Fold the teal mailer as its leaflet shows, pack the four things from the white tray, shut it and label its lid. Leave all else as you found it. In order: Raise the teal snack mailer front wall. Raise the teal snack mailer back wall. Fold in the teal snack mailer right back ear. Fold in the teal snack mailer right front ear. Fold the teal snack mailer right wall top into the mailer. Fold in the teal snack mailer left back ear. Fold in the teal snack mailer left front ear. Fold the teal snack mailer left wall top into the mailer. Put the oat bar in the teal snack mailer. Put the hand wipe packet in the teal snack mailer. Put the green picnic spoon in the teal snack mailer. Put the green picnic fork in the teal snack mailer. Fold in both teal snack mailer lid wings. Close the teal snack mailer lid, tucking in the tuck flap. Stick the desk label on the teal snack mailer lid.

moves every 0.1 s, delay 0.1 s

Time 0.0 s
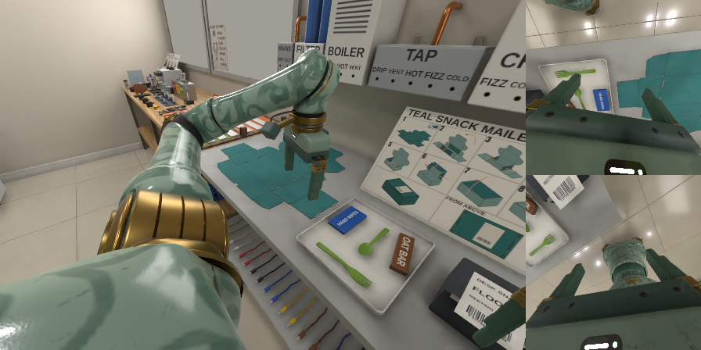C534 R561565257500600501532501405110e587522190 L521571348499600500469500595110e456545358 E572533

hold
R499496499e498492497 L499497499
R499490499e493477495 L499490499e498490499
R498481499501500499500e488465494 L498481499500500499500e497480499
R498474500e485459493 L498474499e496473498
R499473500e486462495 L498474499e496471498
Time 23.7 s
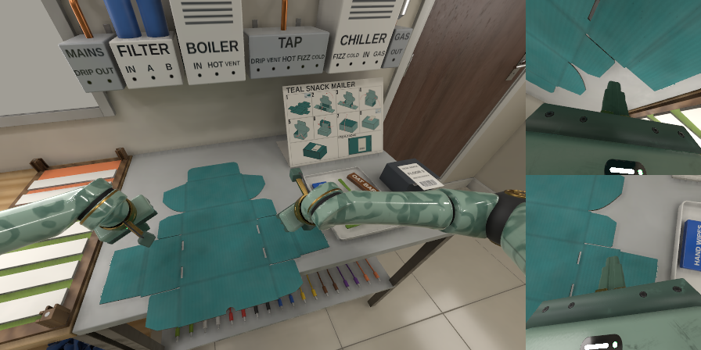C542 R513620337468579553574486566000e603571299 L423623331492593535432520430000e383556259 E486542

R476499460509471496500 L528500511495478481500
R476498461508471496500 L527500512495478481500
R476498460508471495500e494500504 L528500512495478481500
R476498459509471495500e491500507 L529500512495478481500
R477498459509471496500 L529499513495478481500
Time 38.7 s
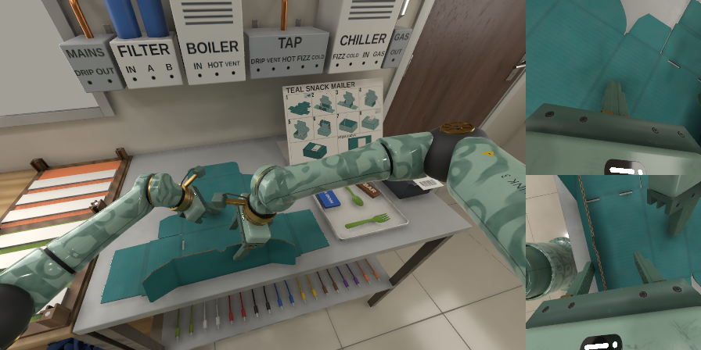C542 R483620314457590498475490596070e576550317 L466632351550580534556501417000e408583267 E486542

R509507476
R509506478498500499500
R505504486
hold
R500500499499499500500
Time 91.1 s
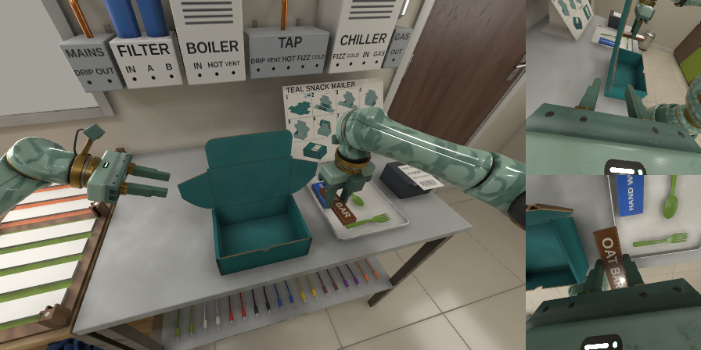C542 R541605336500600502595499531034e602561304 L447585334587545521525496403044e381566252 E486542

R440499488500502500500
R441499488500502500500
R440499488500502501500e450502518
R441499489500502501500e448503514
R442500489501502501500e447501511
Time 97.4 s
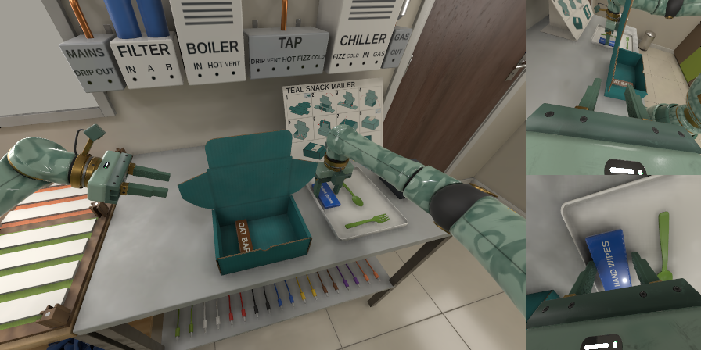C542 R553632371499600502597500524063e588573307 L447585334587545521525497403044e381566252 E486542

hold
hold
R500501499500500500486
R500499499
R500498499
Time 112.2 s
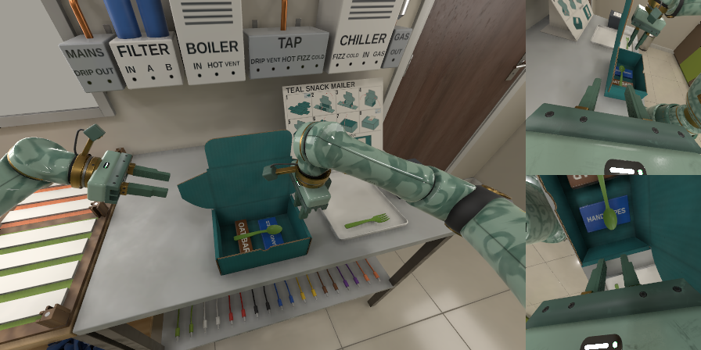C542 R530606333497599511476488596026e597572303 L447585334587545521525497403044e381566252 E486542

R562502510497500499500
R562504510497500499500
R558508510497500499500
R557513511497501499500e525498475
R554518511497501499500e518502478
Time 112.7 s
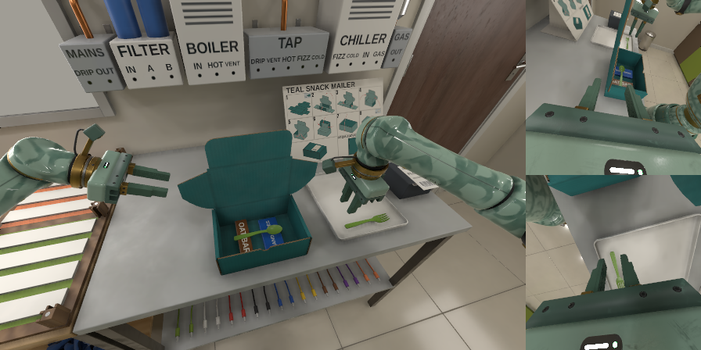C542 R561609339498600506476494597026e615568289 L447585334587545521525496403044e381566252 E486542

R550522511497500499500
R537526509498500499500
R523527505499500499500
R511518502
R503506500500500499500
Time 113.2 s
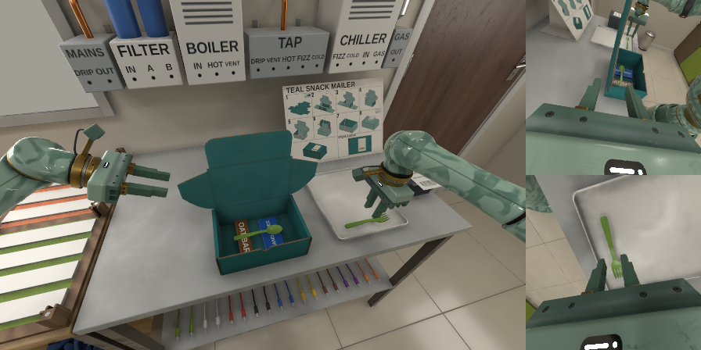C542 R578621343499600501476498597026e619571282 L447585334587545521525496403044e381566252 E486542

hold
R499499500
R500501500500500500503
R502511499500498500500
R504521498500497500500
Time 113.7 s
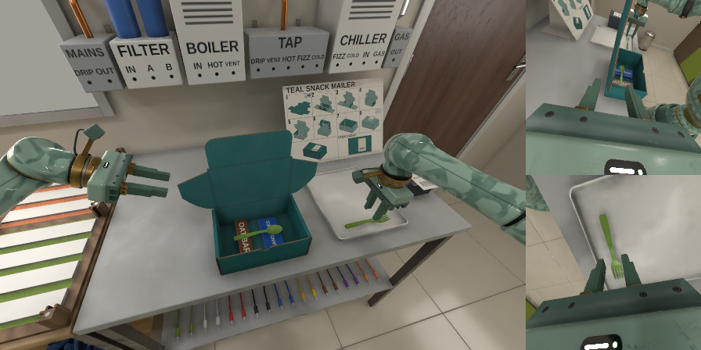C542 R579623343500600501475499597029e619572282 L447585334587545521525497403044e381566252 E486542

R503524498
R501521499
R500512500
hold
hold
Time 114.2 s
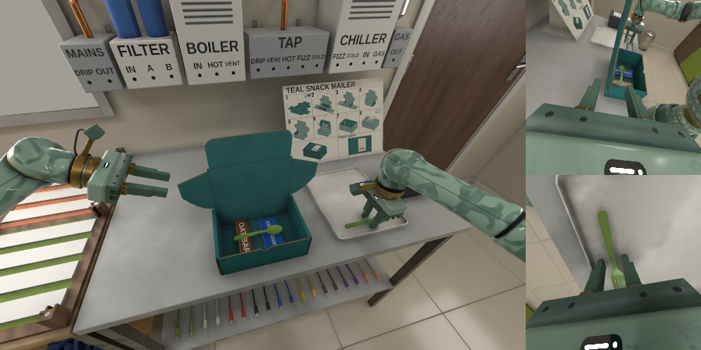C542 R579632343500600501474499596029e618576281 L447585334587545521525497403044e381566252 E486542

hold
R500500499501499500478
hold
R500499500500500500500
R500499500500500500497
R500499500500500500500
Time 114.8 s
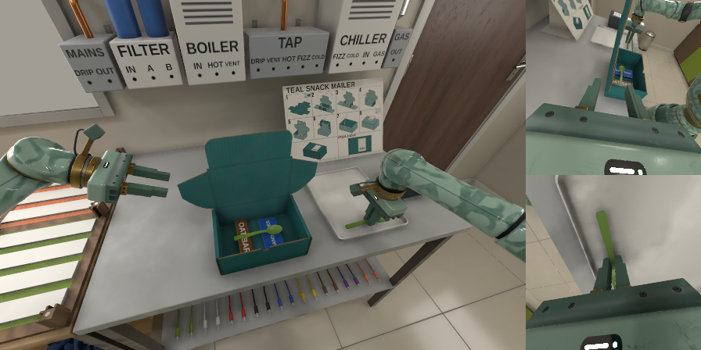C542 R579632343500600502473498596008e618576281 L447585334587545521525496403044e381566252 E486542

R500498499
R500494499
R500487500
R501479500
R500473499
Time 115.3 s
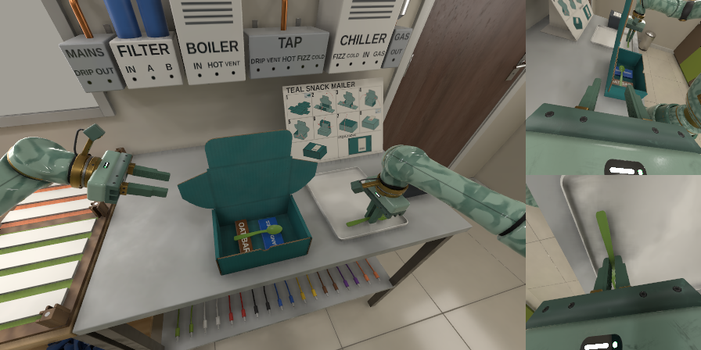C542 R580627343500600502473498596008e619573281 L447585334587545521525496403044e381566252 E486542

R500476499
R500488499
hold
hold
hold
hold
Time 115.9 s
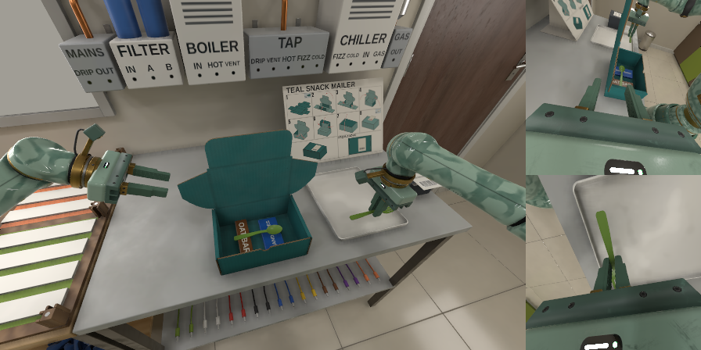C542 R580621343500600502473498596008e620570282 L447585334587545521525496403044e381566252 E486542

R480486495500501500500
R459473490
R449468487500501500500
R448471486
R447477485499501500500
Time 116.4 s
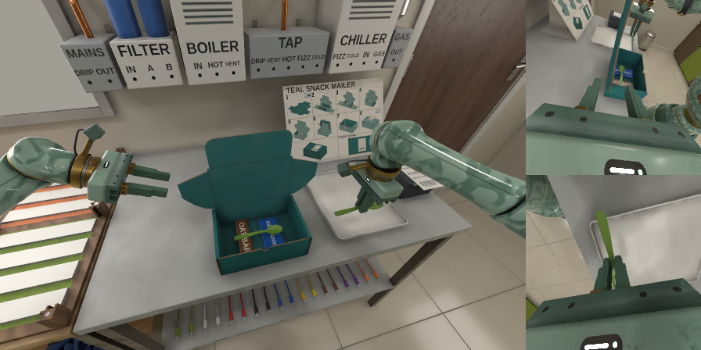C542 R561609338500600502474498597008e615568290 L447585334587545521525496403044e381566252 E486542

R445484484
R443492483e467502527
R442497482e463506525
R443499482e461505524
R443499482500501500500e458502523
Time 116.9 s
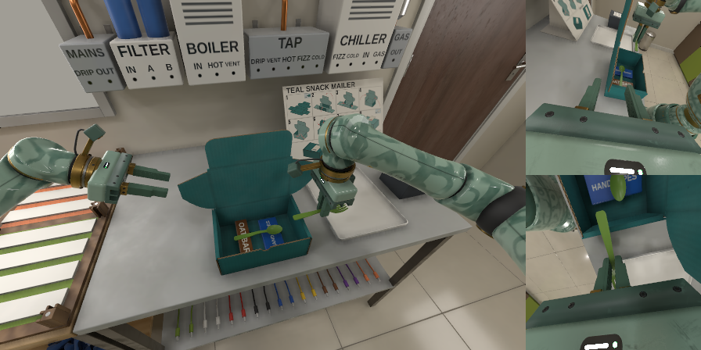C542 R531605329500600501475499597008e597569304 L447585334587545521525496403044e381566252 E486542

R443499482e455501521
R444500482e453501518
R446504483e453503514
R450509486e455508508
R467522492e470520497
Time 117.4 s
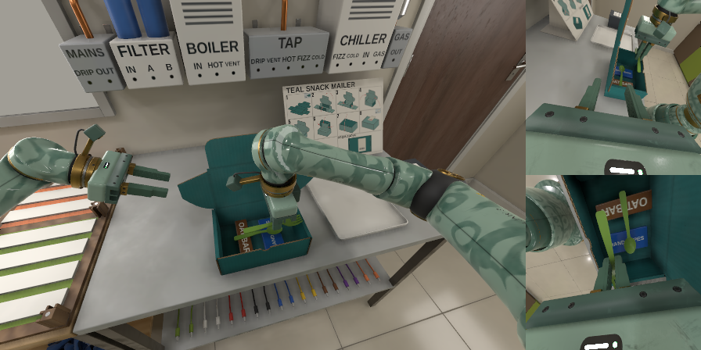C542 R502607320500600501476499597008e572570313 L447585334587545521525496403044e381566252 E486542

R486535499e487530487
R497542502e496535482
R500540504e499532482
R500531502e500524485
R501520501501500500500
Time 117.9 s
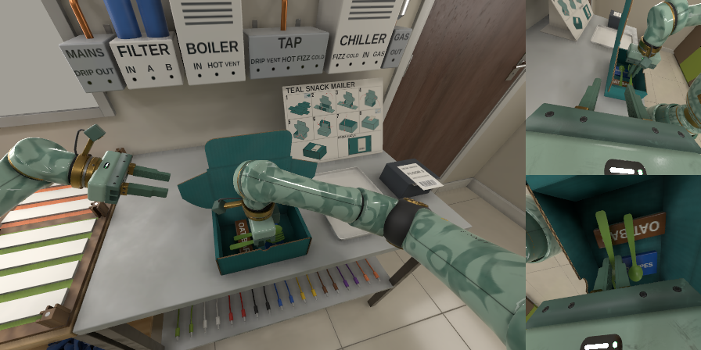C542 R498626321500600501476499597008e568584305 L447585334587545521525496403044e381566252 E486542

R502510500
R502504500
hold
hold
R500497500500500500519
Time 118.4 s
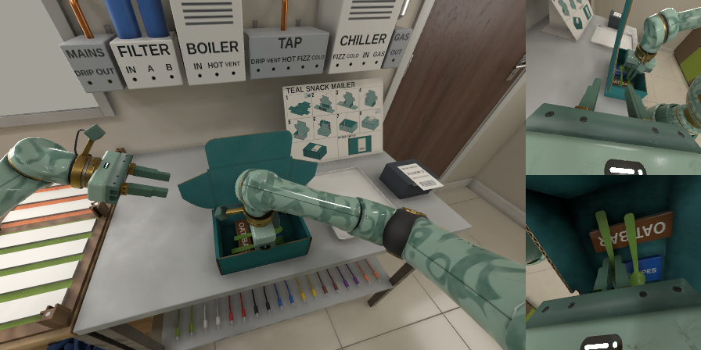C542 R498629321500600501476499597008e568586304 L447585334587545521525496403044e381566252 E486542

R500492499
R501475498
R502458496
R505449496499504501500
R510450498496511503500e514463516
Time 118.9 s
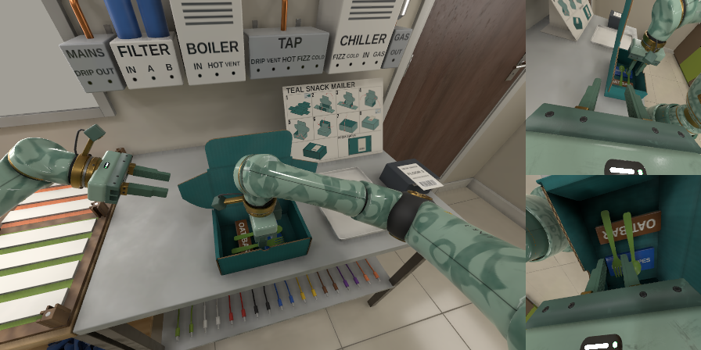C542 R499613320499600501478498598027e570575311 L447585334587545521525496403044e381566252 E486542

R521464503492524505500e528476506
R531479508488537508500e541487496
R536489511485542509500e548494488
R537490513485544510500e549496482
R536491513485544509500e548497479
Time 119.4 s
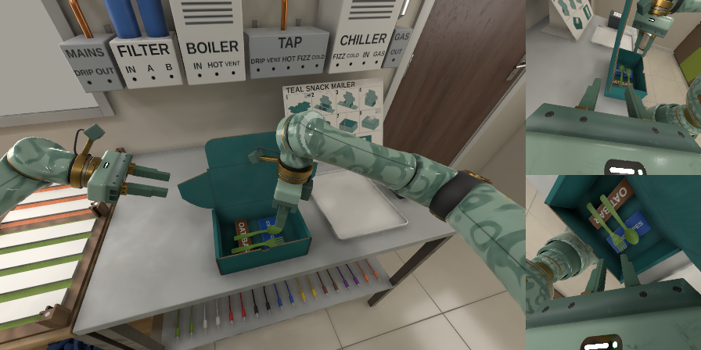C542 R514602324481597486538520590027e590567308 L447585334587545521525497403044e381566252 E486542

R535491514485543509500e545496476
R534491515485543509500
R533491516484542508500
R528492516481541507500
R522493517478539507500
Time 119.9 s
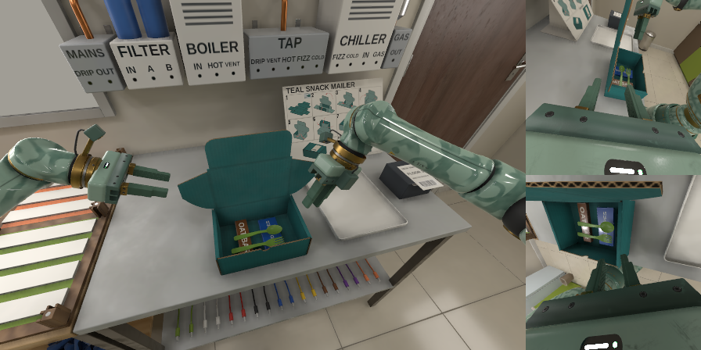C542 R531597333454587483583549529027e611564296 L446585334587545521525497403044e381566252 E486542

R517494518475537507500
R514495518472535508500 L502499500
R511495519470535508500 L512499503502500500500
R509495519470534508500 L523500506503501501500
R509495520469533508500 L527500507502501502500
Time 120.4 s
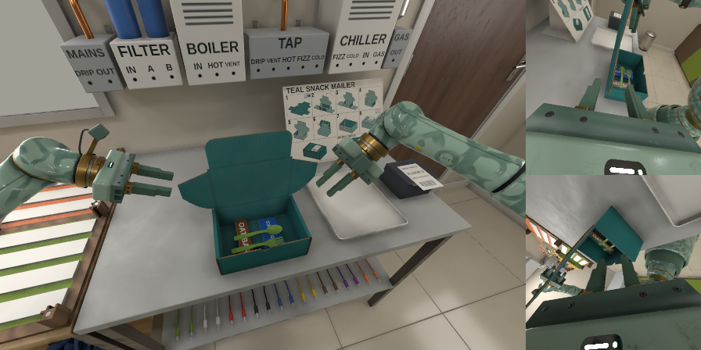C542 R538595343431569480567552448027e615562293 L451585335587545521524499403044e383567254 E486542

R509496521469532508500 L525499506501500502500
R508496522470532508500 L524499505500500502500
R507495523470532507500 L523500505500500502500
R504496530473529507500 L523500505499500502500
R498497537478524506500e486509511 L522500505499500502500
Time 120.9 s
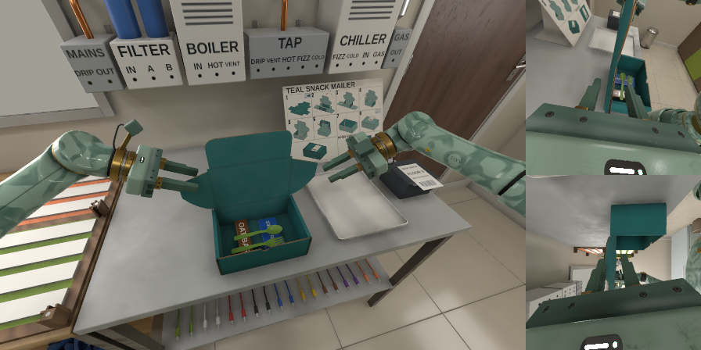C542 R542593356414550492517513402027e615562293 L464585339585548520524499403044e389567261 E486542

R490497542487514503500e470515522 L522499505500500502500
R484498540495506501500e461513528 L521500505500500502500
R487499525 L514499503
L505499500500499501500
hold
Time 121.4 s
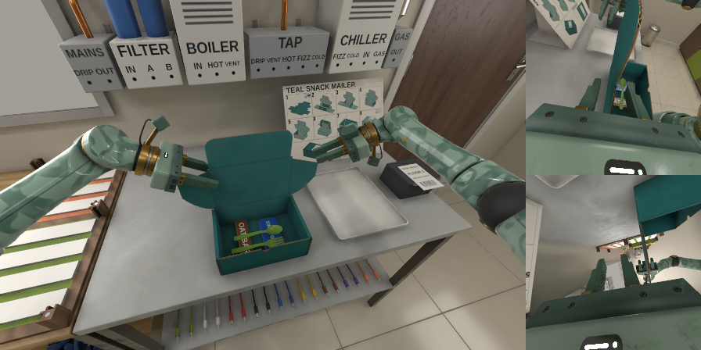C542 R537592371411546497503500400027e602566302 L473585341584551520524499403044e393566266 E486542

R500499499
hold
hold
hold
L499499499
hold
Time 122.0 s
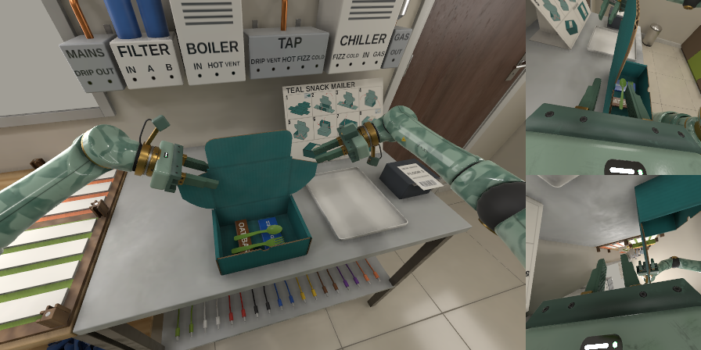C542 R537592371412547498503501400027e602566302 L473585340584551521524500403044e393566266 E486542

hold
hold
R500499500500500500535 L500500500500500500460
L500500500500500500460
L500499499500500500460
R500500499 L500499499500500500489
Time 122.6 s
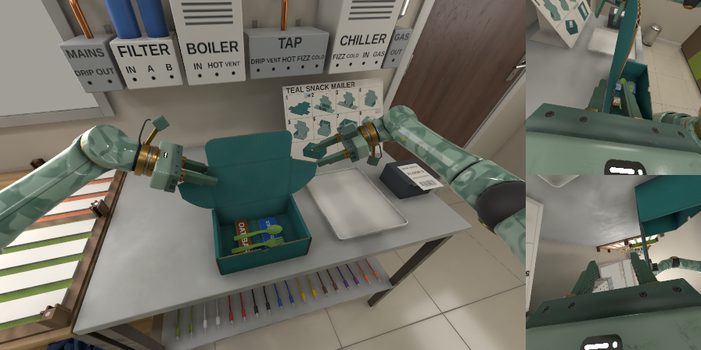C542 R537592371412547498503501400062e602566302 L472585341584551521524500403002e393566265 E486542

hold
hold
R489499497500498500500
R468499492500496500500
R464500482500496500500
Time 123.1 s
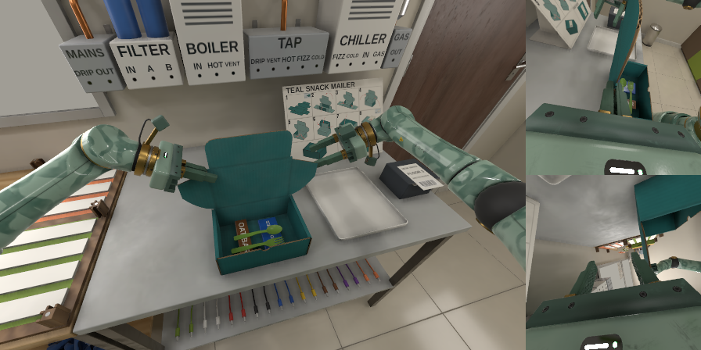C542 R531592370412547495506501400062e600567303 L472585341584551521524500403002e393566266 E486542

R482500468500497500500
R496500459500496500500
R494499457500493500500
R482500464500490500500
R470500474500489500500
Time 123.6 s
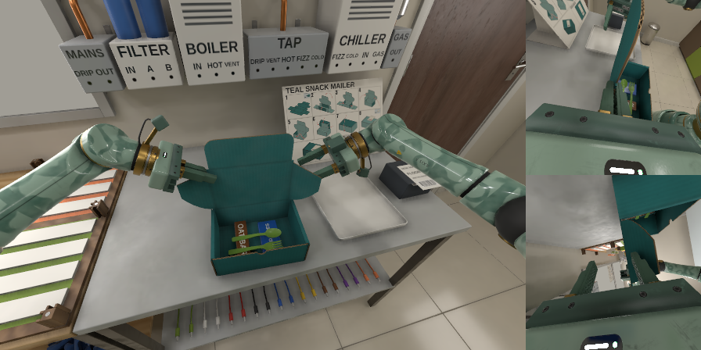C542 R523592352413547487516502401062e607569296 L472585340584551519522499403003e393566266 E486542

R466500486500491500500
R469500498
R478499504
R489499503
hold
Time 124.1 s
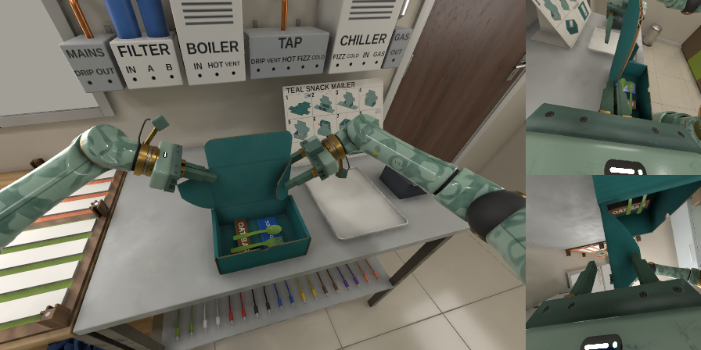C542 R511592349414547479524502403062e600571301 L472585341584551521524500403002e393566265 E486542

hold
R500499500500500500460
R500499500500500500460
R500499500500500500460
R500500500500500500474
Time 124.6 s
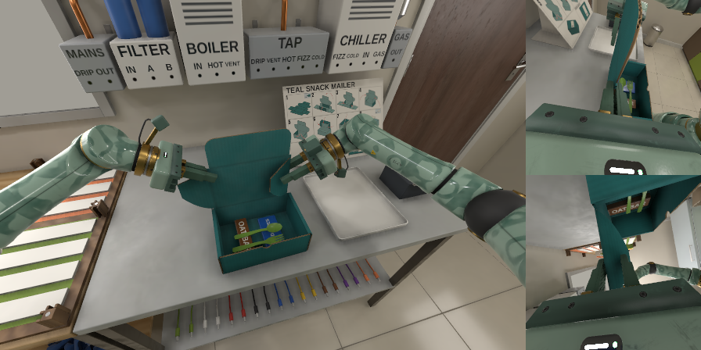C542 R511592349414547479525502403018e599571301 L472585341583551522525500403003e393566265 E486542

hold
hold
hold
hold
L485501495500501497540
L468502492501501495540
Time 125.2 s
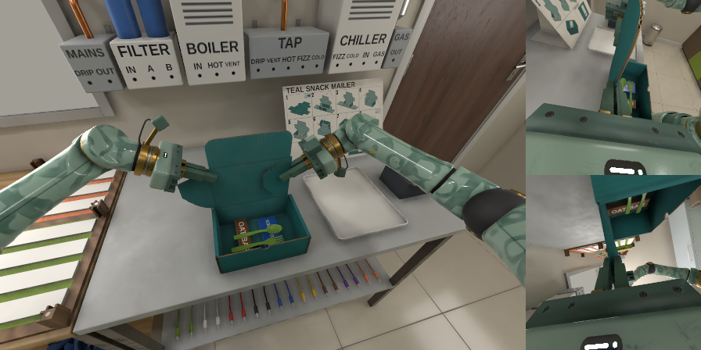C542 R511592349415547478526501403006e599571302 L472585341584551521524500403002e392567264 E486542

L452503490501500492540
L450504490502500490521
L451506496502500490500
L455507506502500490500
L469508524502501489500
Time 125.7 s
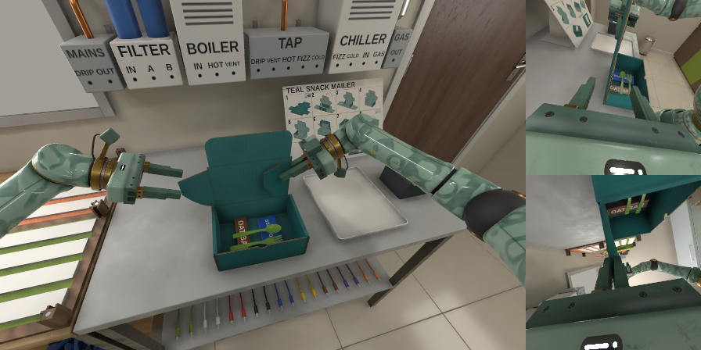C542 R511592349414547479525502403006e599571302 L448588337590537523524500403062e385571254 E486542

L482509539502501490500
L503506534502500493500
L521502518
L529500508
L530499505
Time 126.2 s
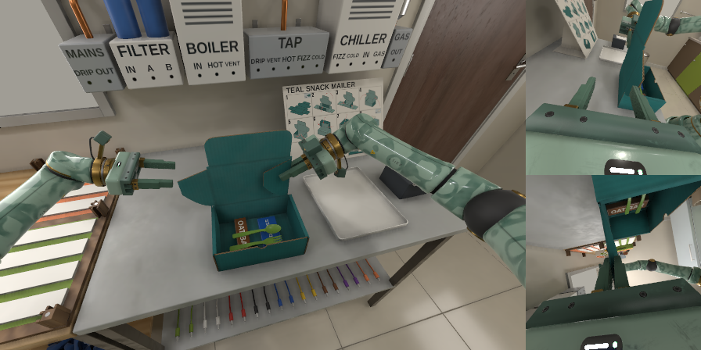C542 R511592349414547479525501403006e599571302 L446591350594524523523500403062e396572266 E486542

L526500490
L521500471
L520500462
L528500464
L535500477
